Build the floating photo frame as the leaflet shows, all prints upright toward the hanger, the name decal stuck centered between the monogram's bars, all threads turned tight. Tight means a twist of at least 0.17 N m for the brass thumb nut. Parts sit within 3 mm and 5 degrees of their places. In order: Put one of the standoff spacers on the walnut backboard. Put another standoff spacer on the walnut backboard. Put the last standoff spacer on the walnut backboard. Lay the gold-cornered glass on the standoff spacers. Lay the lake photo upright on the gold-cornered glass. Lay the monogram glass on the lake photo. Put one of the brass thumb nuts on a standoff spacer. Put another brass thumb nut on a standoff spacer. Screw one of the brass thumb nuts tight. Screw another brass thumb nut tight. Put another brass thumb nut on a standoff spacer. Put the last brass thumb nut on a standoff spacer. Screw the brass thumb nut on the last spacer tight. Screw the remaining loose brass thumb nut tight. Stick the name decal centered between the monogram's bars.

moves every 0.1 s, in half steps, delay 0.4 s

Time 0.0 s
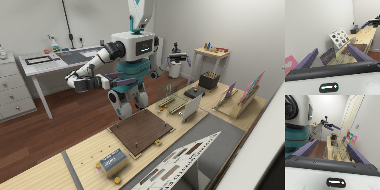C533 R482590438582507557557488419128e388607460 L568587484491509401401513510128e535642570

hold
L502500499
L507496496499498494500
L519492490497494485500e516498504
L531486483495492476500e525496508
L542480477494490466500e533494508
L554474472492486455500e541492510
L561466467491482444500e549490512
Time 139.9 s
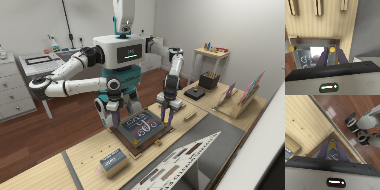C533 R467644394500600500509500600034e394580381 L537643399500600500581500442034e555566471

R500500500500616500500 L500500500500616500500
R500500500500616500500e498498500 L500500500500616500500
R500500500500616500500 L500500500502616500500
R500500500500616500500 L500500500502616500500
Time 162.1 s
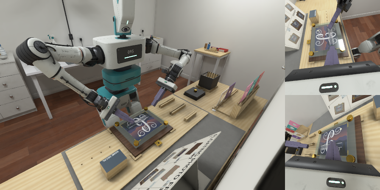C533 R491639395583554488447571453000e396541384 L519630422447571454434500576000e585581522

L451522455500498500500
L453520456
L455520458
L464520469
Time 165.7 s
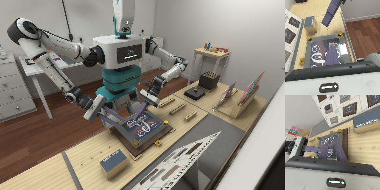C533 R476627377583554487447571453027e385525398 L490639397447570453434500575000e570588489

R469498460 L540510532
R485500478 L544510537
L544510537
L544510539
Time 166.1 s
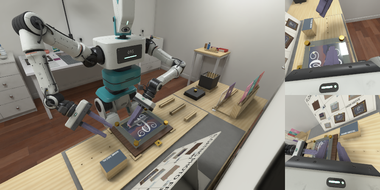C533 R462625361583554488447571453040e392520398 L485642392447570453434500575000e566589485

L542510539
L543508537
L543508537
L542502539e523484541
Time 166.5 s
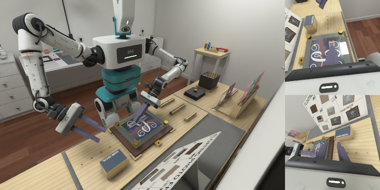C533 R458624356583554488447571453040e392521397 L494642399447570452433500575000e572589493

R500500500 L542490539502502499510e523482542
L543468537502500499508
L546448540502500499519
L555436546
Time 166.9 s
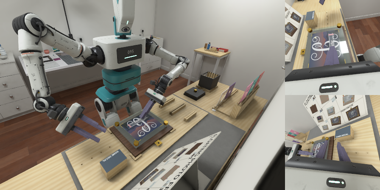C533 R458624356583554488447571453040e392521397 L503642407447570452433500575000e578589503

L563432554500502500525
L566428557
L563430556500500500507
L551444545
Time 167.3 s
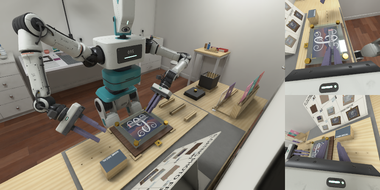C533 R458624356583554488447571453040e392521397 L512635416447571453433500574008e583584514

L536460531
L519480515
L505494503
L500500500
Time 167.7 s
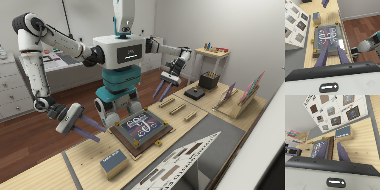C533 R458624356583554488447571453040e392521397 L526620428448571452433501575040e587577530

hold
hold
hold
hold
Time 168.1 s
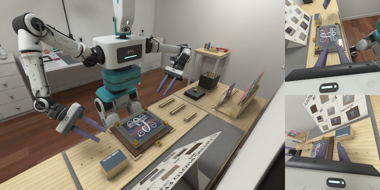C533 R458624356583554488447571453040e392521397 L531615432447571453433500575040e587575536

hold
hold
hold
hold
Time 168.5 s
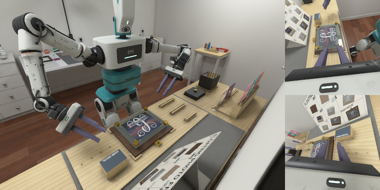C533 R458624356583554488447571453040e392521397 L531615432447571453433500575040e587575536

hold
hold
hold
hold
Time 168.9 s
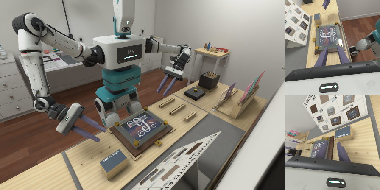C533 R458624356583554488447571453040e392521397 L531615432447571453433500575040e587575536

done
